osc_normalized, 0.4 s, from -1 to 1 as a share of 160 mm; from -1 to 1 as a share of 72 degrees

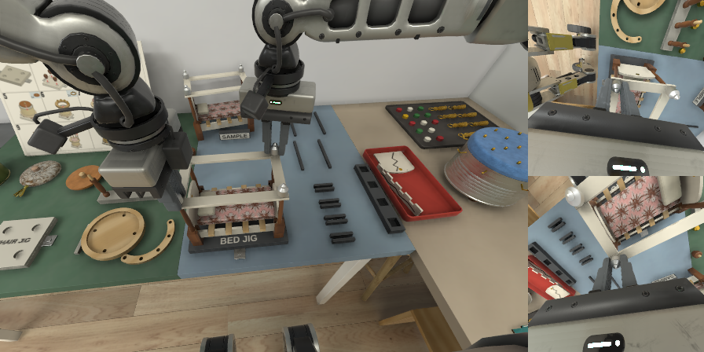R 423 -64 176, 0 0 -100, 28 96 0, 17. L 324 107 176, 0 0 -100, 99 -10 0, 17. Base. Head -6 49. Camera 118 -9 444, 66 -7 -75, -11 -99 0

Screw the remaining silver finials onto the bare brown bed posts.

[0.000, 0.000, 0.000, 0.001, 0.001, -0.660, 1.00, 0.000, 0.000, 0.000, -0.005, 0.000, -0.658, 1.00, 0.000, 0.000, 0.000, 0.000, 0.000]
